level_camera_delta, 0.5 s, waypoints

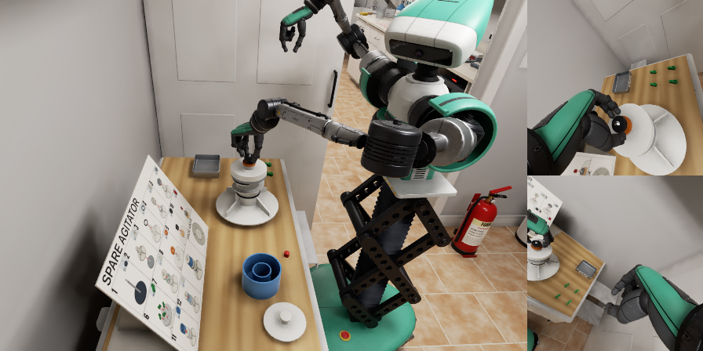R 111 287 1226, 0 100 0, -100 0 -8, 7, tips 15 31 124, 15 62 125, 6 44 75, -10 40 66, -21 39 59. L -11 534 904, -2 100 -2, 62 0 -78, 35, tips 15 -22 125, 24 -72 126, 6 -72 125, -10 -40 66, -21 -40 59. Base. Camera 751, 3 56 83, 100 -6 0

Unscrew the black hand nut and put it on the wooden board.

R500500500500500500501t500500500i500501500m500500500r500500500l500500499 L501503499499615497501t500501500i500500500m500500500r500500500l500500500 B500500500
